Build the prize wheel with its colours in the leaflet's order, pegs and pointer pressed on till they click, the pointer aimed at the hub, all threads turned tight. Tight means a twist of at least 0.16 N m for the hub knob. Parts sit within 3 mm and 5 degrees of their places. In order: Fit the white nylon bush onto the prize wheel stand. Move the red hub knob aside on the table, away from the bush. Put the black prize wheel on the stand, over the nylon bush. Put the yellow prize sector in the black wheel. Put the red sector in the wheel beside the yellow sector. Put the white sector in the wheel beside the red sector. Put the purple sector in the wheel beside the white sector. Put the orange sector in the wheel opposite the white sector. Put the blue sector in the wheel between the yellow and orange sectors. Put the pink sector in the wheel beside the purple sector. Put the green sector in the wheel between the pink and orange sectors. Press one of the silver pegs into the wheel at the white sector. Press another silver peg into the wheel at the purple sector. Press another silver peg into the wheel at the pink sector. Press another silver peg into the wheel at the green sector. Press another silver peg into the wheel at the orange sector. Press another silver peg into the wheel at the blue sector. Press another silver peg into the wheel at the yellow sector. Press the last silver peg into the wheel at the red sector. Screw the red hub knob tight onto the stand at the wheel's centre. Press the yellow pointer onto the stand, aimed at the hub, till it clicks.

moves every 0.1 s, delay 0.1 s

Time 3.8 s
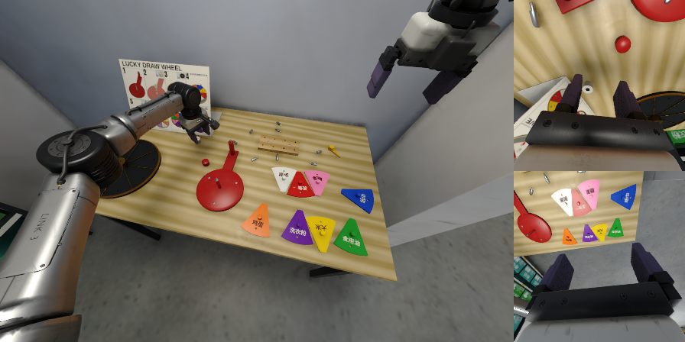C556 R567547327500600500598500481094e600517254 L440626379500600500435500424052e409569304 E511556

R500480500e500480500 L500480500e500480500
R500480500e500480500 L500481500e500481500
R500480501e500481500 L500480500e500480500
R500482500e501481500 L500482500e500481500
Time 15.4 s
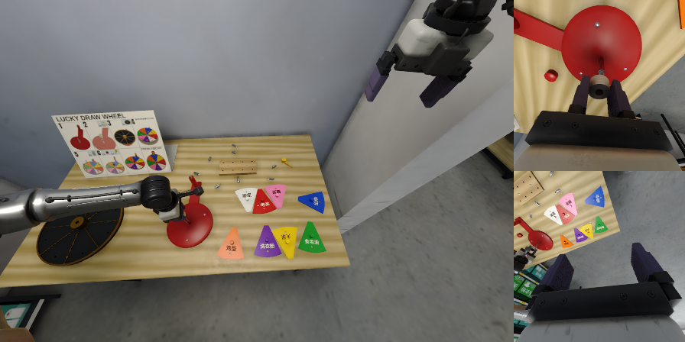C555 R569551329500600500598500481094e602520255 L429656307500600501524501403031e362577273 E511556

hold
hold
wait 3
L500502500
L500504500
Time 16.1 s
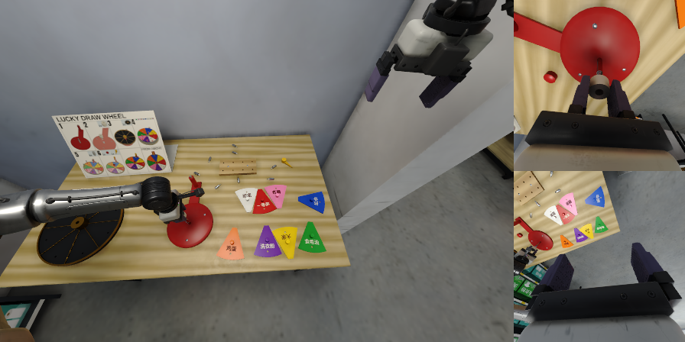C555 R569551328500600500598500481094e602521255 L429656307500600501525501403031e362577274 E511556

L500505500
L500505500
L500505500
L500506500
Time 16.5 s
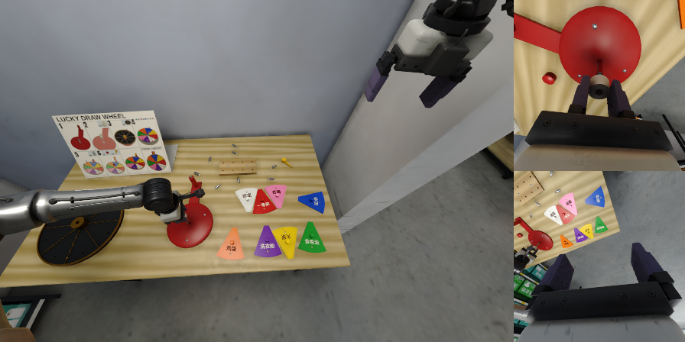C555 R569551328500600500598500481094e602521255 L429658307500600500525500403031e363578274 E511556

L500506500
L500505500
L500505500
L500505500
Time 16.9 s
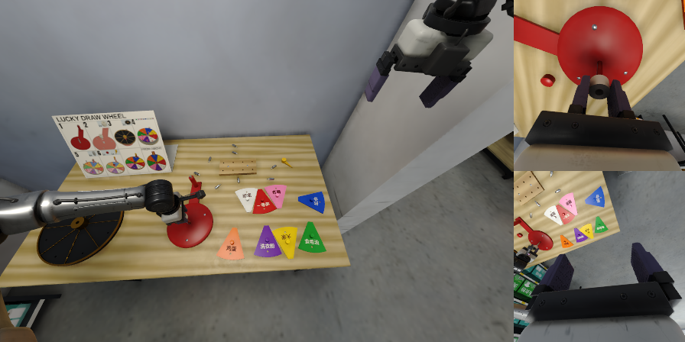C555 R569551328500600500598500481094e602521255 L429661307500600501525501403031e363579274 E511556

L500505500
L500505500
L500506500
L500506500
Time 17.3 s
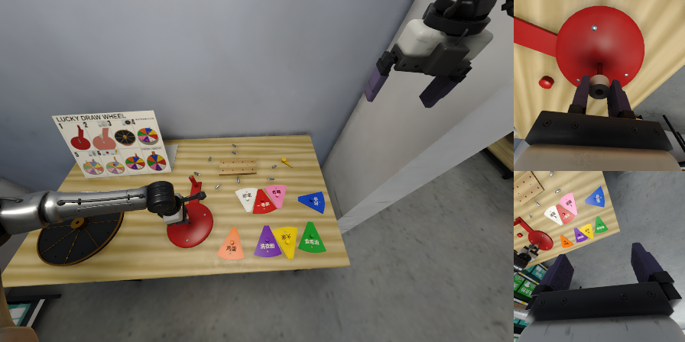C555 R569551328500600500598500481094e602521255 L429663307500600500525501403031e364580275 E511556

L500506500
hold
hold
hold
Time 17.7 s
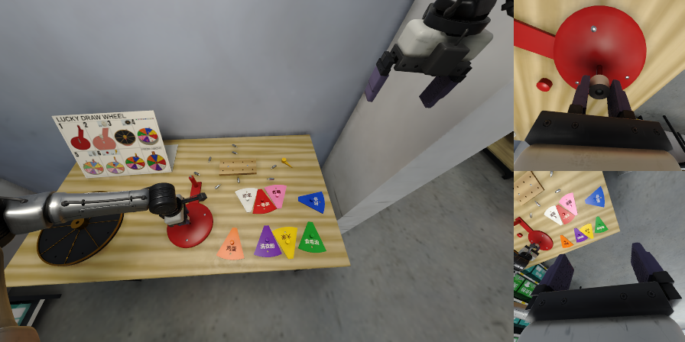C555 R569551328500600500598500481094e602521255 L429665307500600500525500403031e364581275 E511556

L500506501
L500513500
L500519500
L500521500
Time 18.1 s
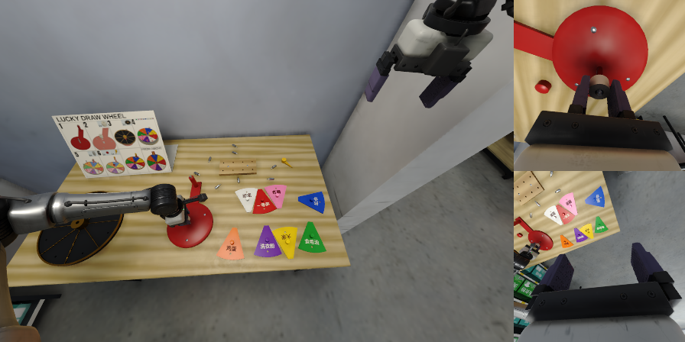C555 R569551328500600500598500481094e602521255 L429668307500600500525500403031e365583276 E511556

L499521500
L500518500
L500512500
L500507500
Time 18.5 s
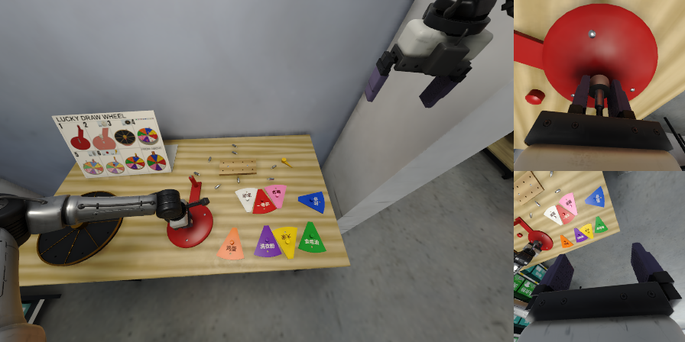C555 R569551328500600500598500481094e602521255 L429677307500600500525500403031e367586278 E511556

hold
hold
L500501500500500500515
hold
